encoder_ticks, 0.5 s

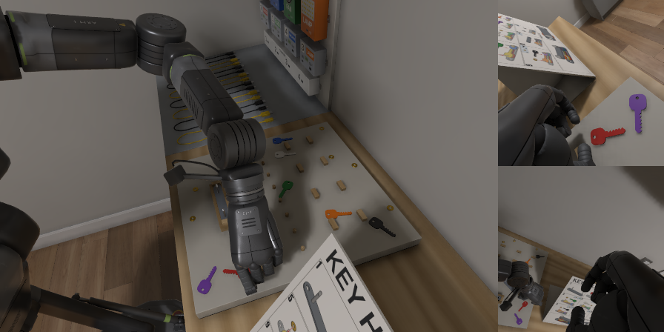R joints 134 7 -68 92 -82 113 -93, 299 46 563, 0 0 -100, 100 0 0, 11, tips 18 29 106, 17 65 108, 6 44 74, -10 40 66, -21 39 60. L joints 68 35 -90 96 86 -46 -28, 419 36 46, 0 1 -100, -12 99 1, 16, tips 17 -25 106, 17 -68 107, 6 -43 74, -10 -40 66, -22 -39 60. Torso joints 378. Base. Camera 472 -204 533, -8 71 -70, 99 -1 -12
3575,2130,1279,3090,1120,3335,995,11,18,29,106,17,65,108,6,44,74,-10,40,66,-21,39,60,2817,2448,1030,3145,3031,1524,1731,16,17,-25,106,17,-68,107,6,-43,74,-10,-40,66,-22,-39,60,378,0,0,2048

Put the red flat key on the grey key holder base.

3575,2130,1279,3090,1120,3335,995,11,18,28,106,17,65,108,6,44,75,-10,41,66,-20,39,60,2812,2432,1046,3106,3131,1466,1545,16,17,-25,106,17,-68,107,6,-44,75,-10,-40,65,-21,-39,59,378,0,0,2048
